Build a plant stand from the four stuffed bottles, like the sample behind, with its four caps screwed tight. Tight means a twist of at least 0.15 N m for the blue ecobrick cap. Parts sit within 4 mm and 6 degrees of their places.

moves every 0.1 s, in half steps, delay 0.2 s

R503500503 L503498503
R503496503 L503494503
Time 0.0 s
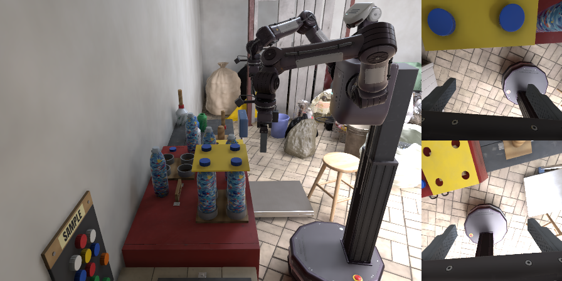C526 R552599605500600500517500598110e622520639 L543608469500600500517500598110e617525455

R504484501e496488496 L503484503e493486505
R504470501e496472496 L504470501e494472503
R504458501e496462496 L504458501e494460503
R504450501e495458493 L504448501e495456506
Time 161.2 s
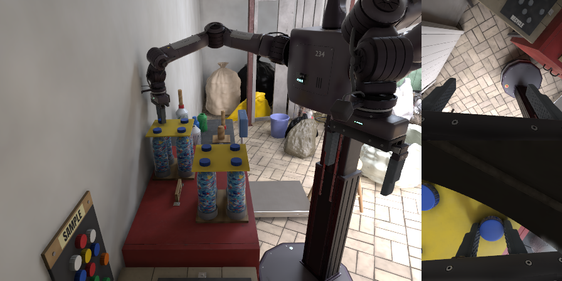C526 R439616551500600500461499592036e505526580 L567574362500600500452499588110e633491397

R502516504500588500500
R502516504500588500500
R503516503500584500500
R503516503500568500500e497512497
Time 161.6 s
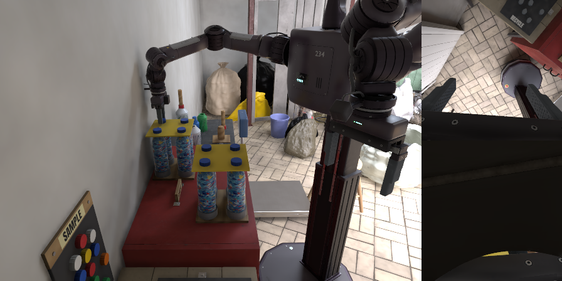C526 R439616551500600500525500597036e504530580 L567574362500600500452499588110e633491397

R502516504500548500500e499508499
R502516504500526500500e497504494
Re497504494
hold
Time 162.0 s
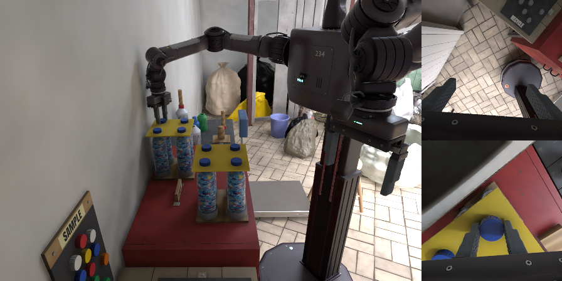C526 R439616551500600500559500581036e504530581 L567574362500600500452500588110e633491397

hold
R503508503
R503502503500500500511
R503500503
hold
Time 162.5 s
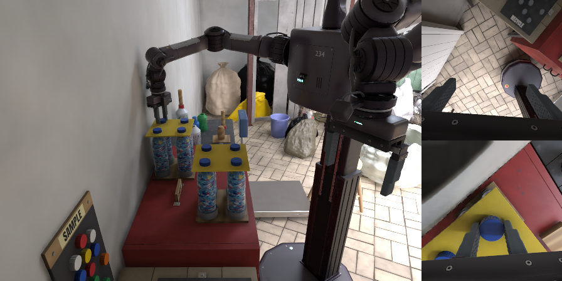C526 R439616551500600501559500581036e504530581 L567574362500600500452500588110e633491397

hold
hold
hold
R503498503500496500500
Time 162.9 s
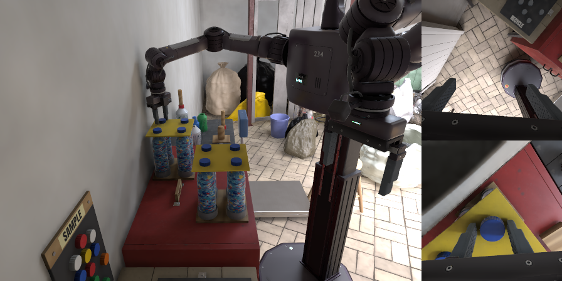C526 R439616551500600500559500581047e505530582 L566574362500600500452500588110e634491397

R503498503500470500500
R503498500500440500500
R503498500500416500500
R503498500500402500500
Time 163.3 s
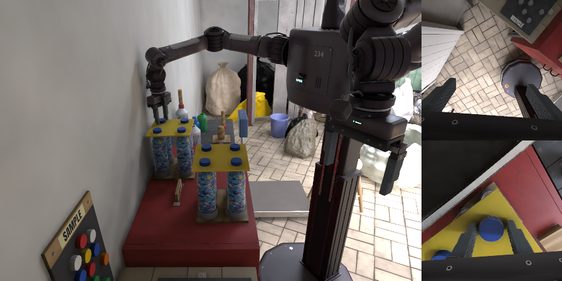C526 R439616551500600500539500592047e505530581 L566574362500600500452500588110e634491397

R503498500500396500500e497486486
R503498500500398500500
R504498501500414500500
R504500501500436500475
